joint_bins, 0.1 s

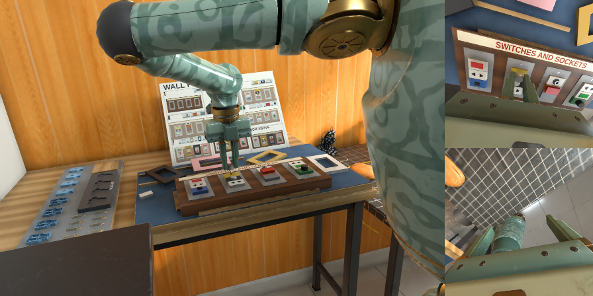R joints 74 47 -81 100 109 -105 85, 465 -242 113, 0 0 -100, 0 -100 0, 110. L joints 57 94 -80 123 99 -78 74, 294 443 92, 0 0 -100, 35 -94 0, 17. Torso joints 401. Base. Camera -437 348 408, 93 14 -34, 12 -99 -8

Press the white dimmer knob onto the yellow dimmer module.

128 128 128 128 128 128 128 255 128 128 128 128 128 128 128 18 128 128 128 128
